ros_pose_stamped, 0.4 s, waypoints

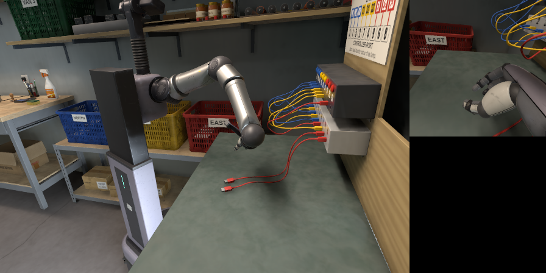R 106 -500 125, 4 69 -72, 100 0 6, 10, tips 12 23 104, 13 56 105, 6 36 63, -8 34 55. Base. Camera -558 -993 521, 65 66 -39, 69 -72 -7
pose: {position: {x: 0.1059, y: -0.5000, z: 0.1250}, orientation: {x: -0.648, y: -0.665, z: -0.280, w: 0.244}}
gripper: {position: 0.0102}
thumb: {thumb_x: 0.0122, thumb_y: 0.0233, thumb_z: 0.1043}
index: {index_x: 0.0126, index_y: 0.0560, index_z: 0.1051}
middle: {middle_x: 0.0056, middle_y: 0.0362, middle_z: 0.0625}
ring: {ring_x: -0.0083, ring_y: 0.0341, ring_z: 0.0552}
base: {forward: 0.0000, left: 0.0000, turn_left: 0.000}

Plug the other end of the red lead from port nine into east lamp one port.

pose: {position: {x: 0.0791, y: -0.4786, z: 0.0574}, orientation: {x: -0.426, y: -0.835, z: -0.228, w: 0.263}}
gripper: {position: 0.0101}
thumb: {thumb_x: 0.0117, thumb_y: 0.0235, thumb_z: 0.1042}
index: {index_x: 0.0125, index_y: 0.0556, index_z: 0.1050}
middle: {middle_x: 0.0056, middle_y: 0.0363, middle_z: 0.0627}
ring: {ring_x: -0.0084, ring_y: 0.0344, ring_z: 0.0545}
base: {forward: -0.0004, left: 0.0000, turn_left: 0.001}
